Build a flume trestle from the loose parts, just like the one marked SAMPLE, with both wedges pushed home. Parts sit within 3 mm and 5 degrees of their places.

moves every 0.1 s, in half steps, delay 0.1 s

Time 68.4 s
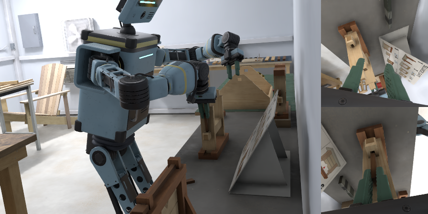C512 R538598613513593535406500534009e474552541 L582571695491578439567459438037e541550786

R500514502
hold
R500502500
hold
hold
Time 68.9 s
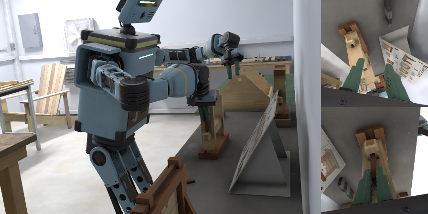C512 R538600614513593535406500534009e474553542 L582571695491579439567459438037e541550786

hold
R500514502
R501528504
R501534504
R502532502
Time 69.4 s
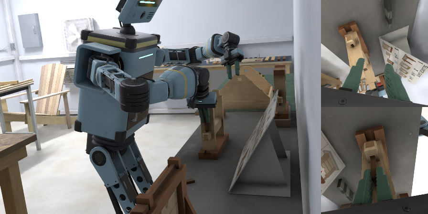C512 R538604614513593535406500534009e474555542 L582571695491579439567459438037e541551786

R502528502
R500524500
R500518500
R500512500
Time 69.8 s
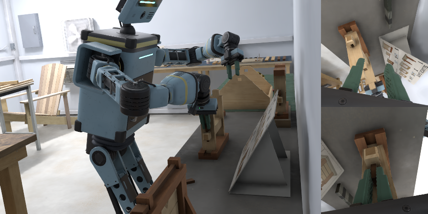C512 R538610614513593535406500534009e474558543 L582571695491579439567459438037e541550786

R500508500
R500510500500502500500
hold
hold
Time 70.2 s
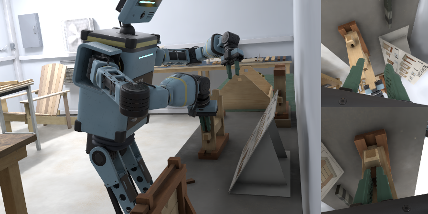C512 R539611614513593535406500534009e474558543 L582571695491579439567459438037e541550786

hold
hold
R500508500500500500500
R500508502
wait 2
R500504502
R500500502
R500496502
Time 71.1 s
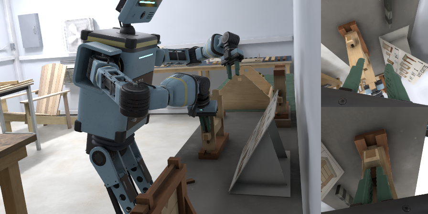C512 R539611614513593535406500534009e474558543 L582571695491579439567459438037e541551786

R500492502
R500492500
hold
R500496500
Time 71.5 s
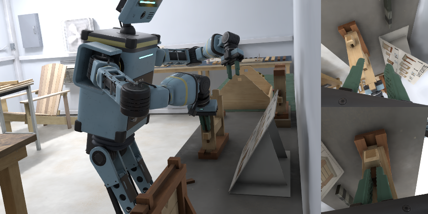C512 R539610615513593534406500534009e474558543 L582571695491579439567459438037e541550786

hold
hold
hold
R500496500
R500494498
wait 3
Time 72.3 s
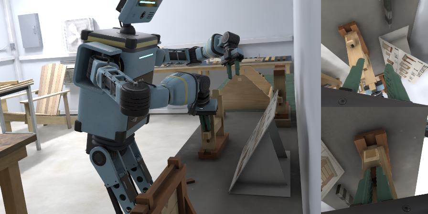C512 R539610614513593534406500534009e474558543 L582571695491579439567459438037e541550786

R500492500
R500486500
hold
hold
hold
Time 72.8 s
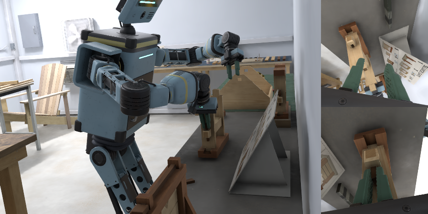C512 R539608614513593534406500534009e474557543 L582571695491579439567459438037e541550786

R498504500
R498510502
R500512502
R500512500
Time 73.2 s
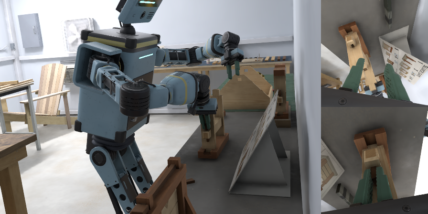C512 R539610615513593535406500534009e474558543 L582571695491579439567459438037e541550786

R500510500
R500510500
hold
hold
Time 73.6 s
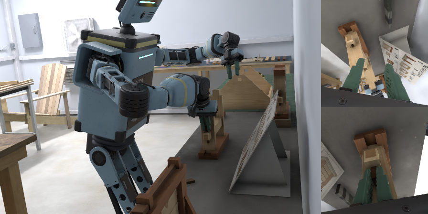C512 R539611614514592536406500534009e473558543 L582571695491579439567459438037e541550786

hold
hold
R498504500
R498498500
R500494500
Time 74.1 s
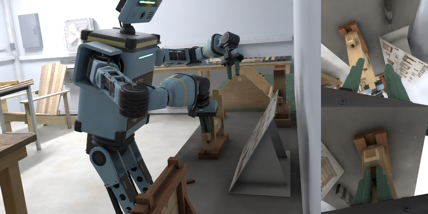C512 R539611614514592536406501534009e473559543 L582571695491579439567459438037e541551786

R500490500
hold
hold
hold
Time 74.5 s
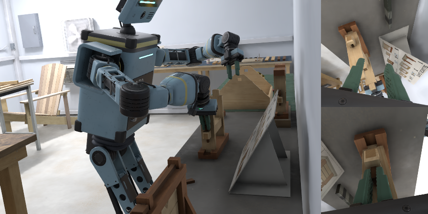C512 R539610614513593535406500534009e474558543 L582571695491578439567459438037e541551786

R500492498
R500486498
R500488500
hold
hold
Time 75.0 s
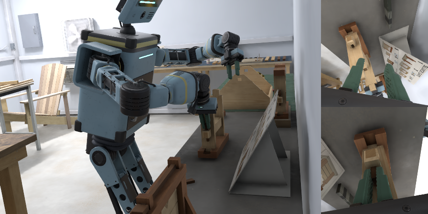C512 R539608614513593534406500534009e474557543 L582571695491579439567459438037e541550786

R500504500
R500510500
R500512502
R498514500
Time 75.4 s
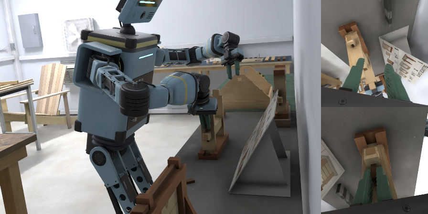C512 R539609614513593535406500534009e474558543 L582571695491579439567459438037e541550786

R498514500
R498516502
hold
hold
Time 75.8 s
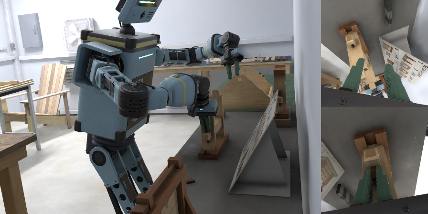C512 R539610614514592536406501534009e473558543 L582571695491579439567459438037e541550786

hold
R500508502
R498504502
R498500502
R498496500e504490501
R500492500
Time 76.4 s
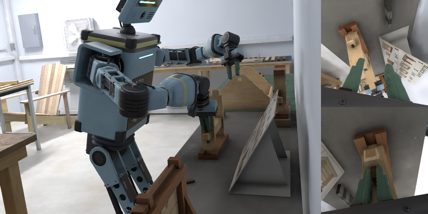C512 R538610614513592536406501534009e473558543 L582571695491579439567459438037e541551786

R500490500
hold
hold
hold
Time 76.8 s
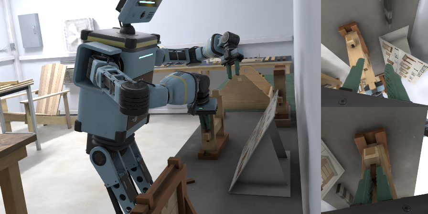C512 R538609614513593535406500534009e474557543 L582571695491579439567459438037e541550786

hold
hold
R500502500
R500504500
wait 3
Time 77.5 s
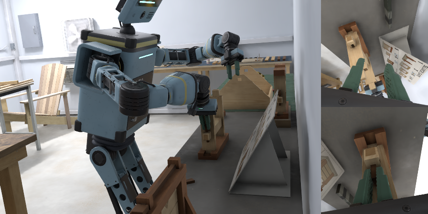C512 R538609614513593535406500534009e474557543 L582571695491579439567459438037e541550786

R500490500
R500482500
R500478500
R498480500
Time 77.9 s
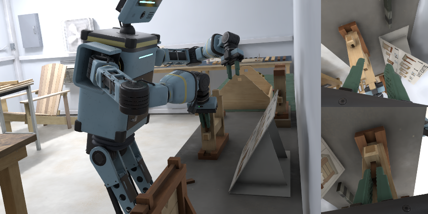C512 R538606614513593535406500534009e474556542 L582571695491579439567459438037e541550786

R500488500
R500496500
hold
hold
R500514500
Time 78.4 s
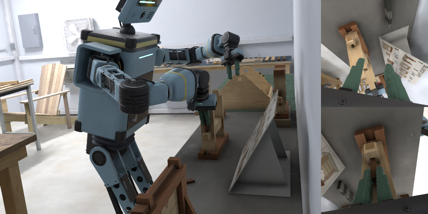C512 R538604614513593535406500534009e474555542 L582571695491579439567459438037e541550786

R500528500
R500528500
R500520500500500500510
R500510500500500500508
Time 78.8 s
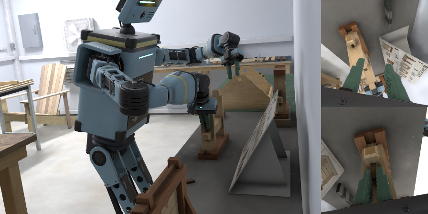C512 R538609614513593535406500534009e473558543 L582571695491579439567459438037e541550786

hold
hold
hold
hold
R500500500500500500483
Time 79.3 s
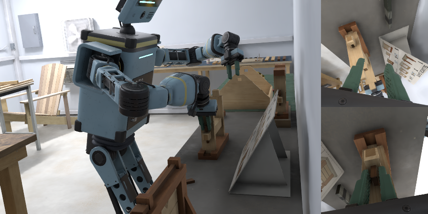C512 R538610614513593535406500534017e473558543 L582571695491579439567459438037e541550786

hold
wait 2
R500502500
R500504500
R500508500
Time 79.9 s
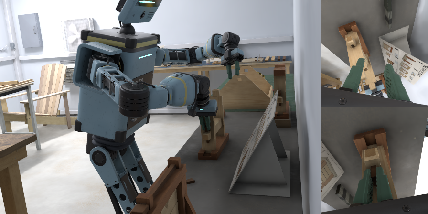C512 R538610614513593535406500534009e473558543 L582571695491579439567459438037e541550786

R500508500
R500510500
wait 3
R500504500
R500500500
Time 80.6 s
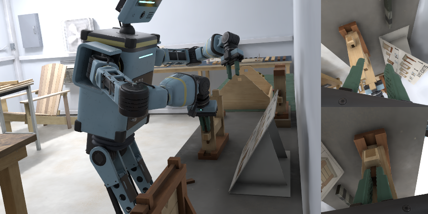C512 R538611614513593535406500534009e473558543 L582571695491579439567459438037e541550786

R500496500
R500494500
R500492500
hold
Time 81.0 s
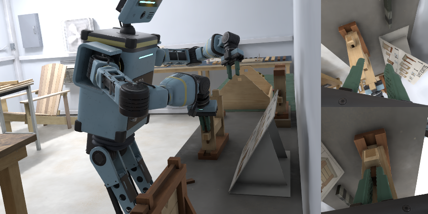C512 R538610614513593535406500534009e474558543 L582571695491579439567459438037e541550786

hold
hold
R500502500
R500504500
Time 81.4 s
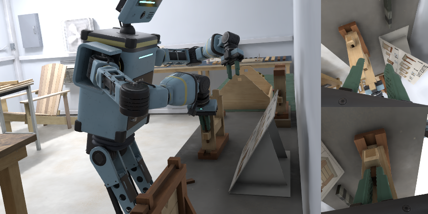C512 R538610614513593535406500534009e474558543 L582571695491579439567459438037e541550786

R500506500
R500508500
hold
R500508500500500500523
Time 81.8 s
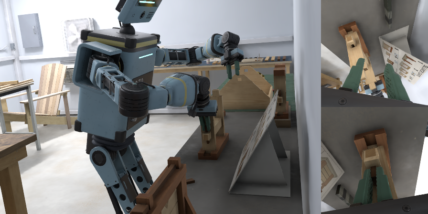C512 R538611614513593535406500534009e473558543 L582571695491579439567459438037e541550786

hold
hold
hold
R498494498
